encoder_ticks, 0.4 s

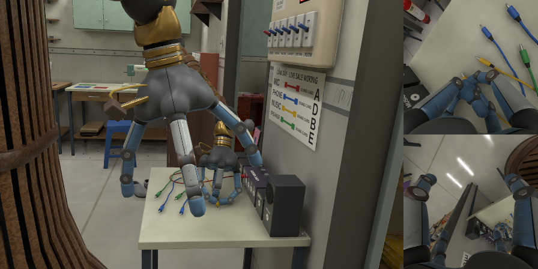R joints 107 76 -128 133 43 -63 -50, 398 -459 1048, 25 0 -97, 1 100 0, 195, tips 0 -110 179, 109 0 179, 0 109 179, -109 0 179. L joints 29 45 -113 70 81 -42 35, 506 -70 787, -16 -48 -86, -99 13 11, 3, tips 0 1 166, -27 0 110, 0 -21 165, 14 0 140. Torso joints 613. Base. Camera 356 -945 1248, 11 96 -26, 99 -10 4
3261,2914,597,3558,2541,1337,1481,195,0,-110,179,109,0,179,0,109,179,-109,0,179,2382,2559,758,2847,2975,1567,2449,3,0,1,166,-27,0,110,0,-21,165,14,0,140,613,0,0,2048

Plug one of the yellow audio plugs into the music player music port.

3262,2915,597,3561,2541,1336,1482,195,0,-110,179,109,0,179,0,109,179,-109,0,179,2394,2574,740,2879,2957,1580,2503,0,0,-16,151,-26,0,113,0,-4,154,20,0,130,612,0,0,2048
